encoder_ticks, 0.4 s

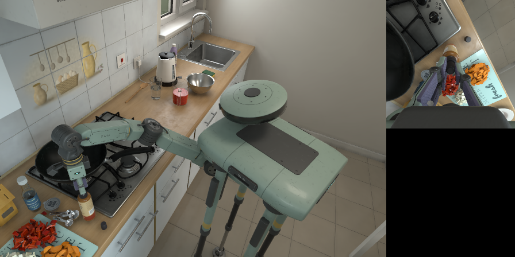R joints -42 118 -82 49 -70 113 23, 419 566 1106, -4 1 -100, -97 26 4, 16. Torso joints 604. Base. Camera -252 750 1934, 50 -59 -63, -70 -71 10
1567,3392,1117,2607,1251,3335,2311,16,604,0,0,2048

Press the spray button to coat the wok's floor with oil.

1594,3389,1097,2542,1313,3320,2770,8,604,0,0,2048
